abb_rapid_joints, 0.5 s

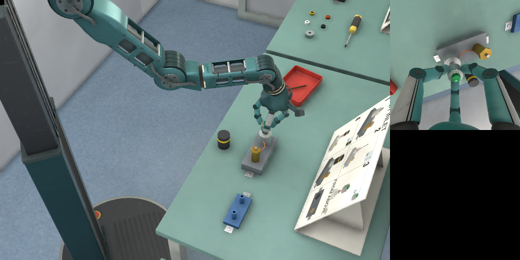R joints 14 32 61 6 -65 166, 562 -116 112, -20 0 -98, -98 3 20, 27, tips 0 -22 151, 19 11 152, -19 11 151. Torso joints 830. Base. Camera 85 -1066 1272, 16 65 -75, 95 -30 -5
MoveAbsJ [14.1,31.7,61.5,6.4,-65.2,166.2], vmax, fine, tool0;
g_MoveTo 27.2;
Set_thumb [0.0,-22.0,151.2];
Set_index [19.1,11.0,151.7];
Set_middle [-18.8,10.8,151.5];
Set_torso [830.2];
Set_base [0.0,0.0,0.0];

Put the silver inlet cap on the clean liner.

MoveAbsJ [15.1,33.1,58.9,19.2,-71.3,135.3], vmax, fine, tool0;
g_MoveTo 44.0;
Set_thumb [0.0,-31.5,152.4];
Set_index [26.9,16.1,152.1];
Set_middle [-26.2,15.7,152.7];
Set_base [-0.1,0.0,0.0];
